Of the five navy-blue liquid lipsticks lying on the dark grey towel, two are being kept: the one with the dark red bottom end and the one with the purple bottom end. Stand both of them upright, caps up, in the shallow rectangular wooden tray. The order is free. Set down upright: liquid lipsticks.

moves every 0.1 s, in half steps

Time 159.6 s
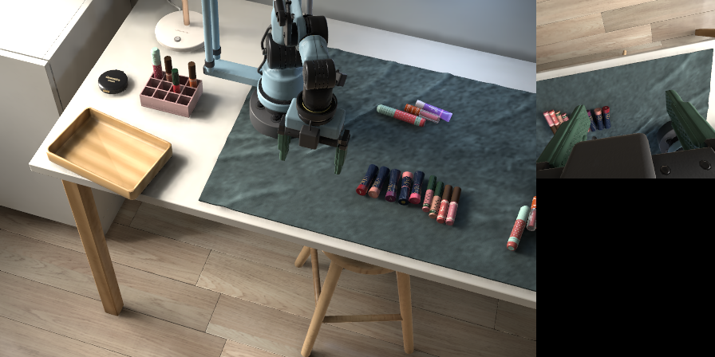C552 R525774473500600500405500531094

hold
R503500502500498500500
R506502505500492500500
R513504512500484500500
R522510521500474500500
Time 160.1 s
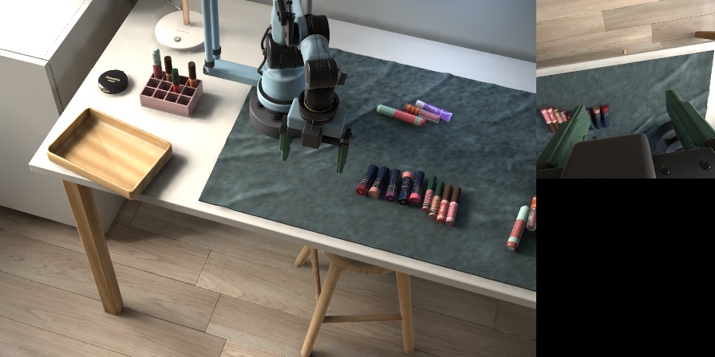C552 R526774474500600500403500526094

R529518528500468500500
R534524532500462500500
R534530532500460500500
R535532533500458500500
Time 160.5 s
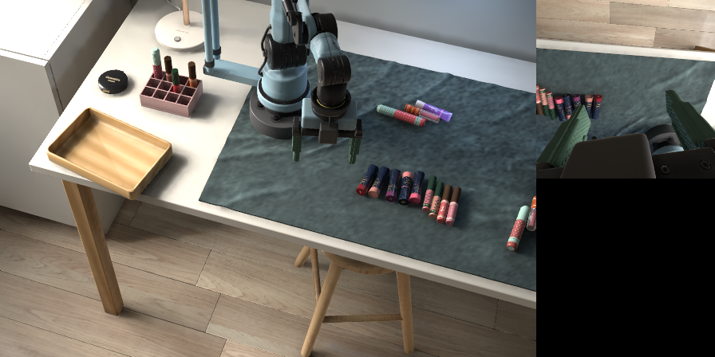C552 R532778480500600500400500502094

R535536533501458498500
R535536533501458498500
R536538532500458500500
R535540533500458500500
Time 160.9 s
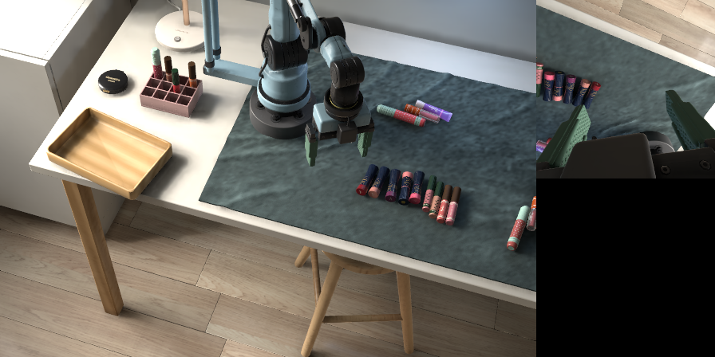C552 R539785486500600500404500473094

R535542533500458500500
R535542533500458500500
R537544534500460500500
R537546534501460498500
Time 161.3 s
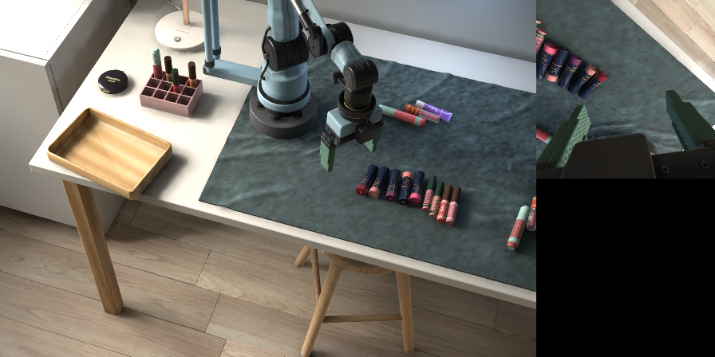C552 R546794493500600499415499447094

R535546533503458500500
R535548533502458501500
R535550533500458500500
R536554532500458500500
